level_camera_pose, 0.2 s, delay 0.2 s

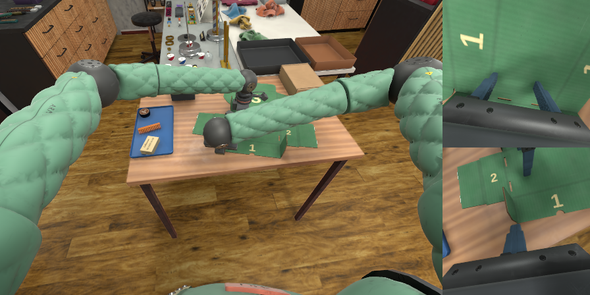R 8 607 508, 8 87 49, 99 0 -16, 0. L 93 652 692, 0 100 0, -15 0 -99, 76. Head -5 50. Camera 667, 0 77 64, 100 0 0
R502652377508587549599500484000 L523663423500600500485500401076 E500500

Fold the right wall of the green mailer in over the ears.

R502656377508587549599500485000 L523666423500600500485500401077
